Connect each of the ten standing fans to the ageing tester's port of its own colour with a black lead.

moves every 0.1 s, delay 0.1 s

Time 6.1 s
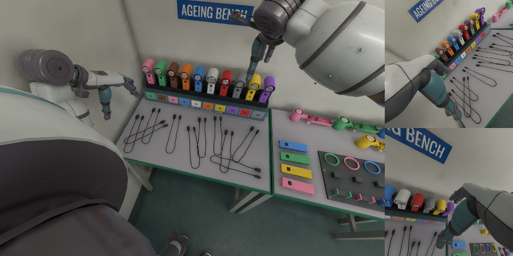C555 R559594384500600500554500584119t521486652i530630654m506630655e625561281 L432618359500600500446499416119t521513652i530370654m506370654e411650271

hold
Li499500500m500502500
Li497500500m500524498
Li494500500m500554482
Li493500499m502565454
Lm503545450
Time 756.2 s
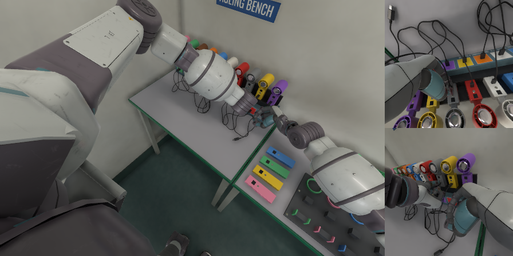C555 R575660375437571531544500590000t525547633i530563635m509556578e632614224 L571653413540508591486402515000t521454653i528434655m509445579e461554374

L503500503504500504500
L504500503502500501500e507497500
L503499503497500496500
L502499504499500499500
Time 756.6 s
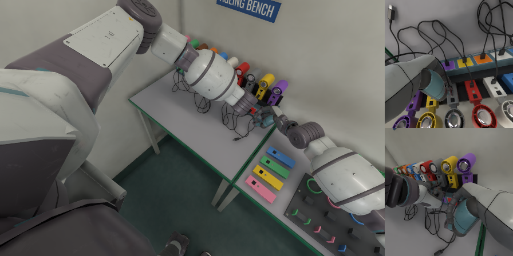C555 R574660375437571531544500590000t525547633i530563635m509556578e632614224 L571654413539508592485402515000t521454653i525434655m509445578e460553374

L502500504503501504500
L503500504501501501500
L503499504497500496500
L503499504499500499500
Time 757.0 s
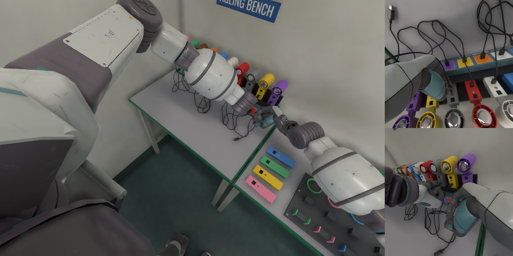C555 R575660375437571531544500590000t525547633i530563635m509556578e632614224 L571653413540509591485402516000t521454653i525434655m509445578e460553374

L503500504504500504500
L503500504503500503500
L503500504499500499500
hold
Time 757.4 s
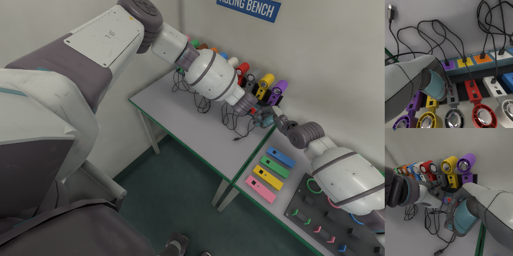C555 R575660375437571531544500590000t525547633i530563635m509556578e632614224 L571654413539508592486402514000t521454653i525434655m509445578e461553374

hold
hold
hold
L503500504502500502500t504472489i505528487
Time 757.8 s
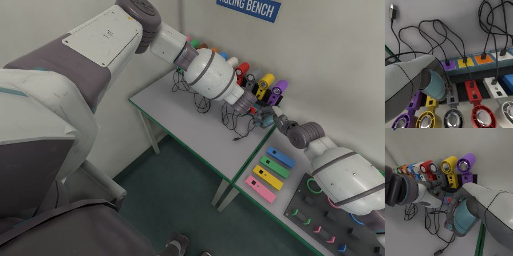C555 R575660375437571531544500590000t525547633i530563635m509556578e632614224 L571653413539509591485402516000t521454653i525434655m509445578e461553374

L503500504503500503500t504469487i506531485
L503499505499500499500
L503499505495500494500
L503499505499501498500t505469487
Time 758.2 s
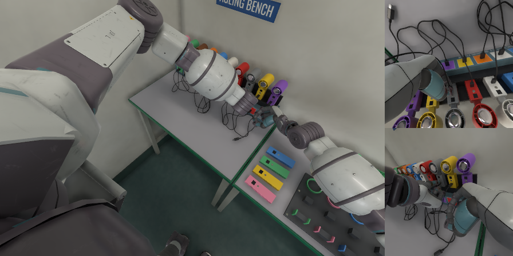C555 R575660375437571531544500590000t525547633i530563635m509556578e632614224 L571653413539509592485402516000t520454653i525434655m509445578e460553374

L503500505504501504500
L504500505502500502500
L504499505497500496500
L503499506499500498500e501497500
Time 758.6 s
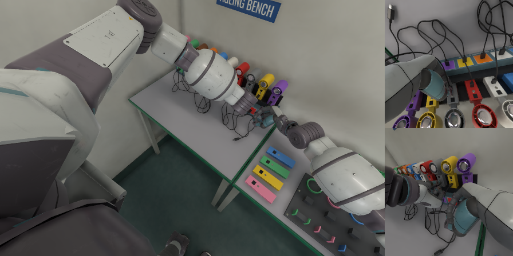C555 R575660375437571531544500590000t525547633i530563635m509556578e632614224 L571654413539508592485402515000t521454653i525434655m509445578e460554374

L503500506503501504500
L505499506501500502500
L505499506497500496500
L504499506499500498500
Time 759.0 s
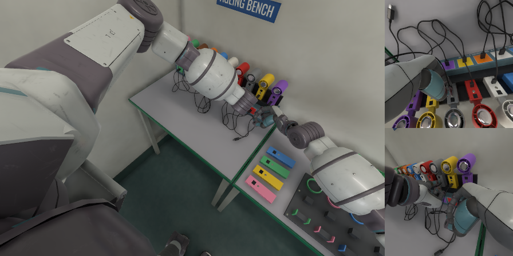C555 R575660375437571531544500590000t525547633i530563635m509556578e632614224 L571653414539509592485402516000t521454653i525434655m509445578e461553374

L502500506504500504500
L503499505501500502500
L504499505497500496500
L503499505499500498500
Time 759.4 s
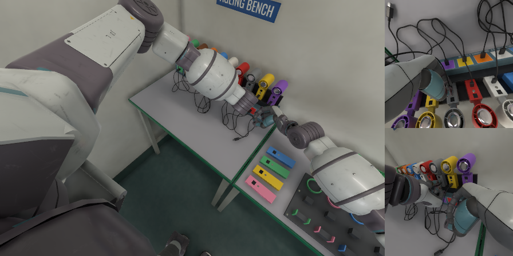C555 R575660375437571531544500590000t525547633i530563635m509556578e632614224 L571653414539509592485402516000t521454653i525434655m509445578e461553374

L503500506504501504500
L504499505501501502500
L504499505497500496500
L504499506499500498500
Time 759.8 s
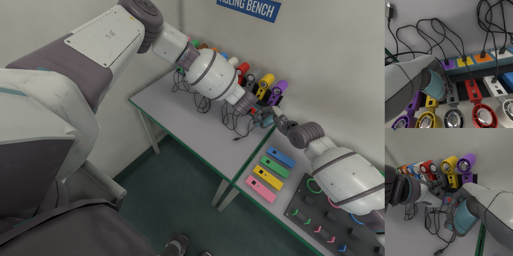C555 R575660375437571531544500590000t525547633i530563635m509556578e632614224 L572654414540509591485402516000t521454653i525434655m509445578e461553374

L504500506504500504500
L504500505503500504500
L504499505499500499500
hold
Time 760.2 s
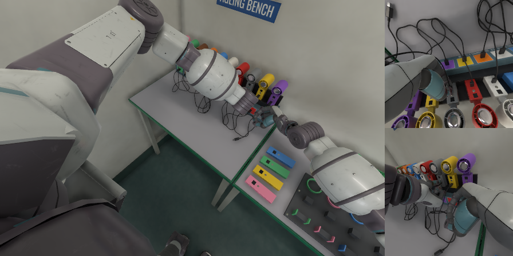C555 R575660375437571531544500590000t525547633i530563635m509556578e632614224 L572654414540508592487402514000t521454653i525434655m509445578e463553374

hold
L504499506
hold
hold
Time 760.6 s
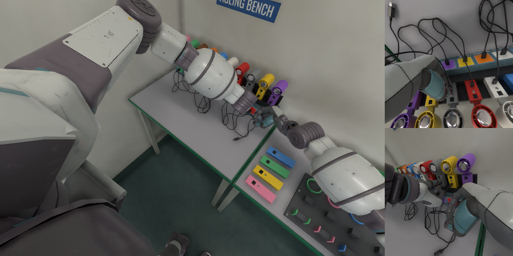C555 R575660375437571531544500590000t525547633i530563635m509556578e632614224 L572654414540509591485402516000t521454653i525434655m509445578e462553374

L503500504
L501500503
L500500501
L499500500
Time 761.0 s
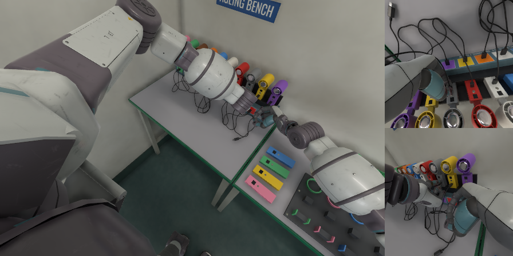C555 R575660375437571531544500590000t525547633i530563635m509556578e632614224 L571654414540509591485402516000t520454653i525434655m509445578e461554374

L498500499e500497501
L498500498
hold
L499500498
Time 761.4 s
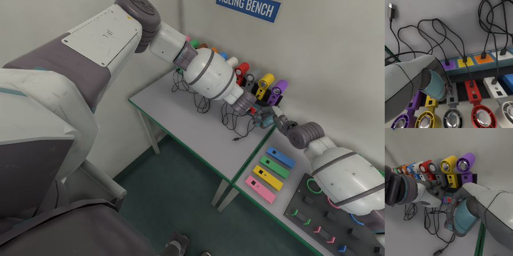C555 R574660374436571531544500590000t525547633i530563635m509556578e632614224 L571653413540508591485402516000t520454653i525434655m509445578e460553374

hold
L499500499
Lt505471488i506530486
L500500500t504474490i504526488
L501500501t504476491i504525489
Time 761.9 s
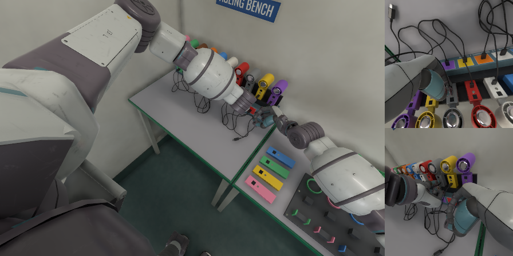C555 R574660374437571531544500590000t525547633i530563635m509556578e632614224 L570654413540508591485402516000t520454653i525434655m509445578e460553374

Lt503484494i502516493m500500503
Lt502499499i498500498m500500507
Lt501509500i497488499m499501513
Lt501511501i498486500m499502510
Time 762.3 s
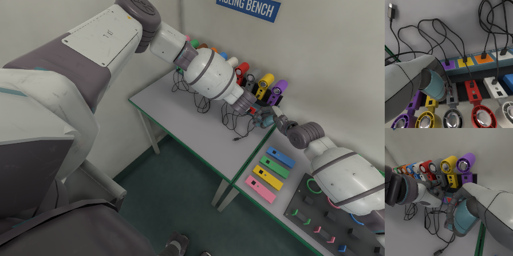C555 R574660374437571531544500590000t525547633i530563635m509556578e632614224 L571654414540509591485402516000t520455653i525431654m509445584e461553374

Lt501511501i498487501m500500506
Lt500504501i499495501
hold
L500500499t500499500m500500501
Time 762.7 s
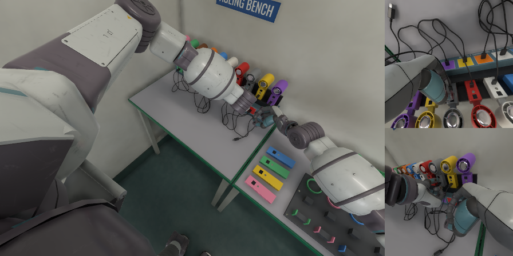C555 R575660374437571531544500590000t525547633i530563635m509556578e632614224 L571653414540509591485402516012t521466654i523421655m509446592e461553374

L498497490
L494491479
L488481470
L483474466499498499500
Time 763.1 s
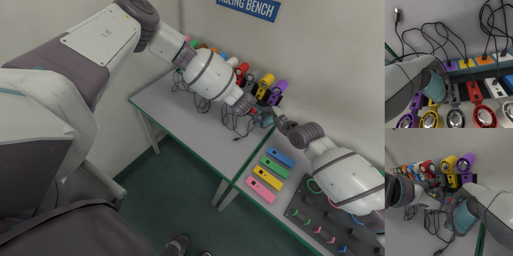C556 R574660374436571531544500590000t525547633i530563635m509556578e631614223 L569651408540509591485402516012t521465654i523419655m509446593e457551374

L478473469494491494500i500501500e478488501
L476477474488483488500
L477486482483477484500
L479495487481475483500
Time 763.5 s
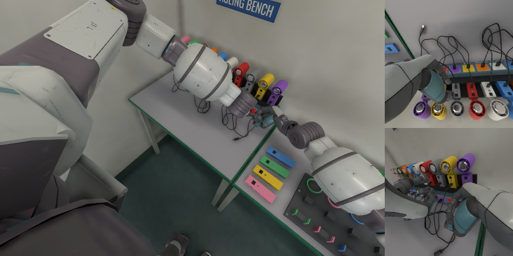C555 R575660375437571531544500590000t525547633i530563635m509556578e632614224 L560641396527516595472407523012t521465654i523420655m509446593e448549375

L481498492481474482500
L482499493481473482500e475510497
L482501494480473482500e475509496
R499499499 L483501495480474482500e473510495
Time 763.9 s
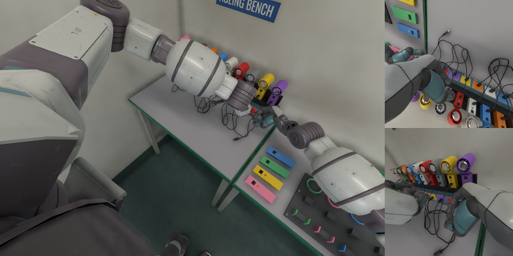C556 R575660375437571531544500590000t525547633i530563635m509556578e632614224 L551642392498539592440426530012t521465654i523420655m509446593e438554373

R495496495501501501500 L483502496481474482500e470511494
R490492491502503502500 L482503497481474482500e468510493
R484488486502504503500 L482503497481474482500e467509492
R480484482503505503500 L481503498480474482500e465509491
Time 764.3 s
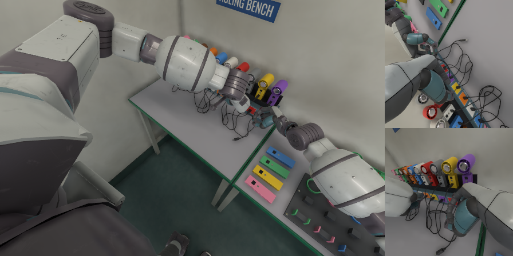C556 R573659373436570533546500589000t525547633i530563635m509556578e631616221 L544644390481562576417448521012t521465654i523420655m509446593e428557371

R476479480504507504500 L481503498480474482500e464509489
R473477480504508505500 L481504499481474482500e463508487
R471473483504508506500 L481504499481474482500e463507486
R471472486504508506500 L481507498481474482500e463507485
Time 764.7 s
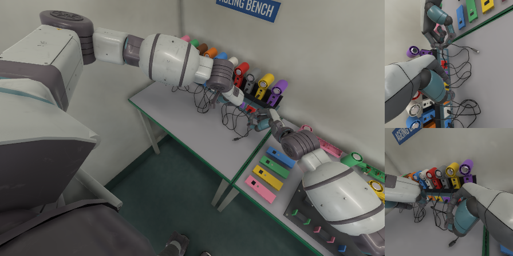C555 R563649365436564543555498583000t525547633i530563635m509556578e622627210 L535646388477587544403478494012t521465654i523420655m509446593e411561365

R471472493505509506500 L481509498481474482500e464508484
R473468501505509506500 L483507498481474481500e465506482
R473470508506510506500 L483508498480474481500
R475472513506511507500 L484511497480474482500
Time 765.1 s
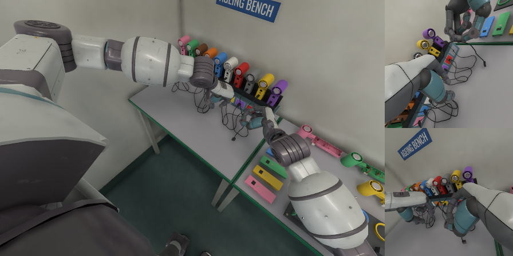C555 R552636363437555555565498576000t525547633i530563635m509556578e608638209 L529649385491599512408497462012t521465654i523420655m509446593e397564358

R477480514506511507500 L487514496481475483500
R482484513505510506500e454524511 L491513495482476483500
R487490510504508505500e464517509 L499514494485479485500
R492494508503506503500e474511506 L505514494488483488500
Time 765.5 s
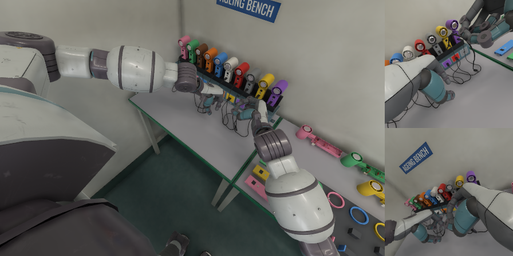C555 R544628368441545567575500566000t525547633i530563635m509556578e590648213 L525654382516598486427502432012t521465654i523420655m509446593e388568352

R496497505502503502500 L511512494492489492500
R499498502 L512509496496494496500
L509506497
hold
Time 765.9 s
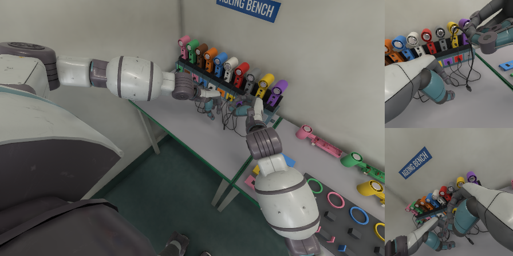C555 R542626370443542570578500563000t525547633i530563635m509556578e586649214 L529659380528594479437502422012t521465654i523420655m509446593e390573351

hold
hold
hold
hold
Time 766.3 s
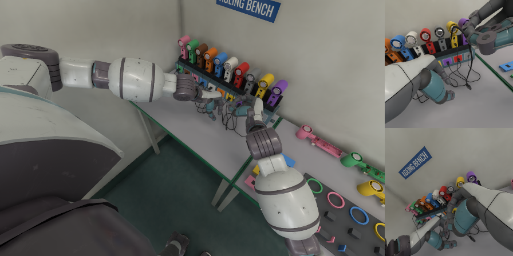C555 R542626370443542571578500563000t525547633i530563635m509556578e586649214 L530659380528594480437502422012t521465654i523420655m509446593e390573351

hold
hold
hold
hold
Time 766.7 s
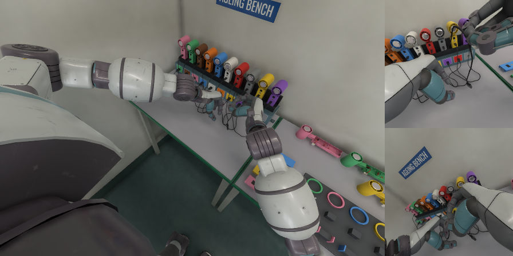C555 R542626370443542570578500563000t525547633i530563635m509556578e586649214 L530659380528594480437502422012t521465654i523420655m509446593e390573351

hold
hold
hold
hold
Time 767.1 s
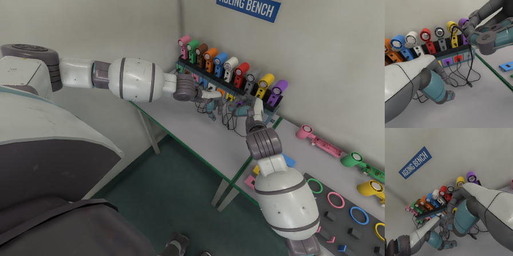C555 R542626370443542570578500563000t525547633i530563635m509556578e586649214 L530659380528594480437502422012t521465654i523420655m509446593e390573351

hold
hold
hold
L503499503500505500500
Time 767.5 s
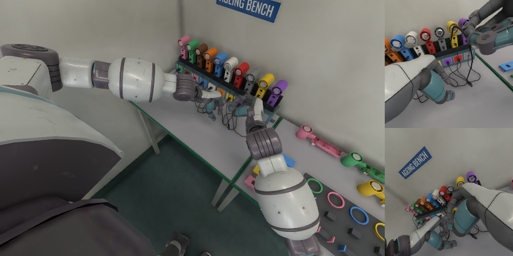C555 R542626370443542570578500563000t525547633i530563635m509556578e586649214 L530659380528594480437502422012t521465654i523420655m509446593e390573351

L507499506500511500500
L510498509499516499500
L511498509499519498500
L510497510499519497500
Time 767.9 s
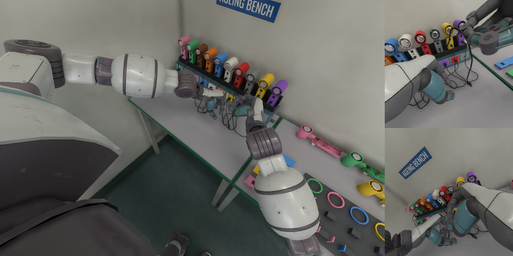C555 R542626370443542571578500563000t525547633i530563635m509556578e586649214 L532658382525594475425502434012t521465654i523420655m509446593e394569355

L509498510498518497500
L509500510498518496500
L510501509498518495500e515521501
L510503508496519493500e515539495
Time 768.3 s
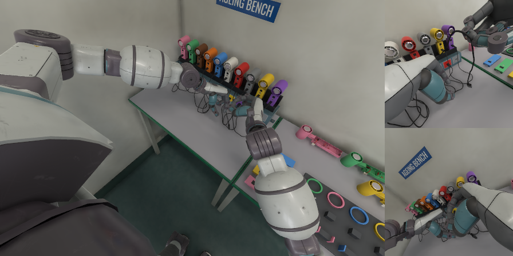C555 R542626370443542571578500563000t525547633i530563635m509556578e586649214 L536658386522592467411505455012t521465654i523420655m509446593e401570359

L509505507495520491500e520543494
L510507503494521489500
L512504497493522487500
L510506482494517489500
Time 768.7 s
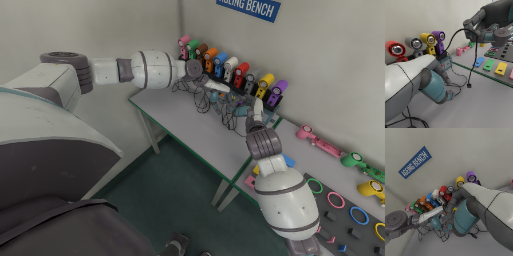C556 R542626370443542571578500563000t525547633i530563635m509556578e587649214 L540659387522586455403515481012t521465654i523420655m509446593e411587357

L507507467
L505508462499502499500
L503511466
L502514476e496504497
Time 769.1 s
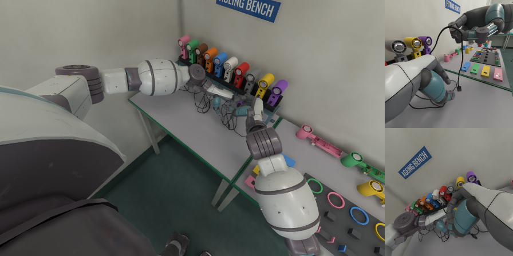C555 R542626370443542571578500563000t525547633i530563635m509556578e587649214 L543662375523583449403522491012t521465654i523420655m509446593e410592354

L502513485
L500509493
L496505497
L492502500
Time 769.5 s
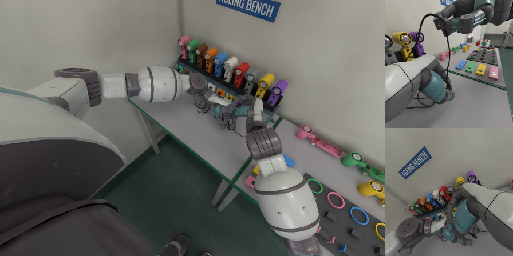C556 R542626370443542570578500563000t525547633i530563635m509556578e586649214 L543667369523582448403521491012t521465654i523420655m509446593e409592353

L491502501
L494502501
hold
hold
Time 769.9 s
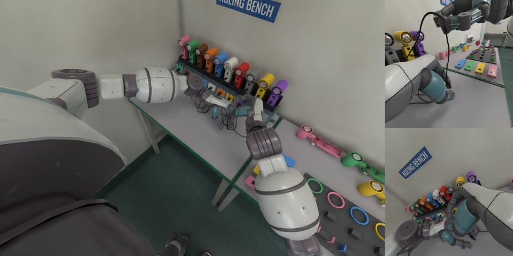C555 R542626370443542570578500563000t525547633i530563635m509556578e586649214 L541667369523582448403522491012t521465654i523420655m509446593e408592352

hold
hold
L501498500500500501500t500498500i500502500
L503497501500501502500t500494500i501506500
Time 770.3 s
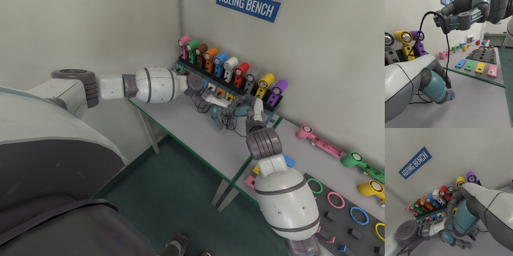C555 R542626370443542570578500563000t525547633i530563635m509556578e586649214 L541667369523582448403521491012t521465654i523420655m509446593e408592353

L505497502500501502500i501506500
L505498501500501502500t500494500i501506500
L504498501500501503500t500495500i501506500
L504496501t500495500i501506500
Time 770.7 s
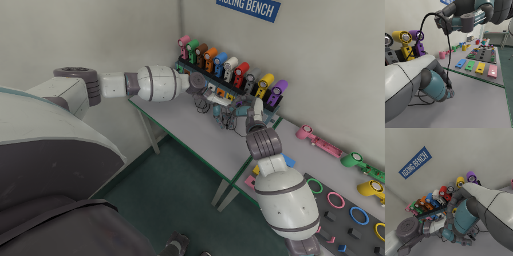C555 R542626370443542570578500563000t525547633i530563635m509556578e586649214 L542666370520583448402518492001t521458654i524427655m509446593e410591354

Lt500495500i501506500
L500500500500500501500t500497499i500504499
Lt501491497i501510496m500500497
L500500500t502485494i503515493m500501496
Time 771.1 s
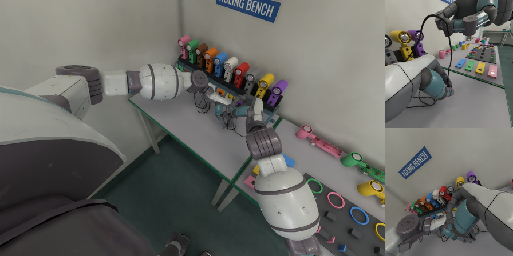C555 R542626370443542570578500563000t525547633i530563635m509556578e586649214 L543665370518583448402516493000t521456654i524431656m509446593e411590355

Lt502483494i503516494m500501496
Lt502483494m500500496
Li502516494m500500496
R500501501501503499500t500508496i500492495m500500501 Lm500500496
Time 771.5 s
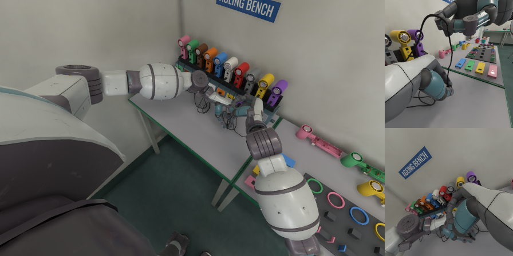C555 R542626370443542570578500563000t525547633i530563635m509556578e586649214 L543665370518583448402516493000t521454653i525431655m509446587e411591355

R500502502503510496500t499498500i498503499m500499505 Lm500500496
R499503502504516494500t499482503i497521503m500498510e450517497
R498503503505519493500t499476504i496530503m500501509e456513500 Lm500500496
R499503504506520493500t499479504i495525503m500501508e471507505
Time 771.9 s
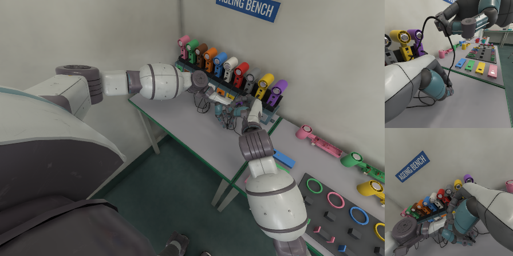C555 R543627371456542580586493551008t524537635i528576637m509554586e572654213 L543666370518583448402516493000t521454653i525432655m509446583e411591355

R500504505506520493500t499490500m500499506e481503510
R501504505506520493500e481502513 Lm500499498
R501503505506520492500t500499499m500499501e471504514
R499503505506520492500e461505513
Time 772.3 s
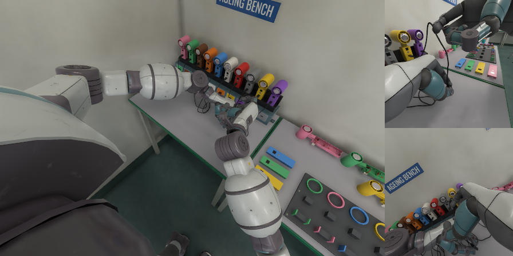C555 R545628374484538591595481525031t523522636i524594639m509554593e563655218 L543666370518584448402516493000t521454653i525432655m509445579e411591355

R498504505506520493500e458504515
R498500502506517494500e466501513
R498498491503510496500
R500495479
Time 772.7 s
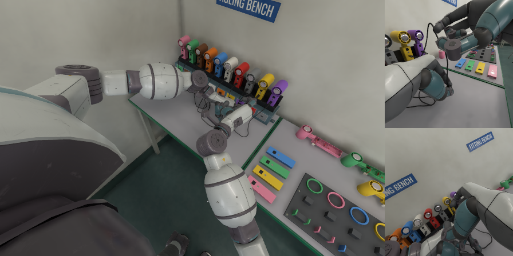C556 R546629374510531595596472499032t524522636i524595639m509554593e551656220 L543665370518583448402516493000t521454653i525432655m509445579e411591355

R504491466500501500500
R512493461498498500500e518503465 L501498498502501500500
R529500464494490498500e548498458 L503495496507505501500
R544508473489483496500e576489457 L506491494512510503500
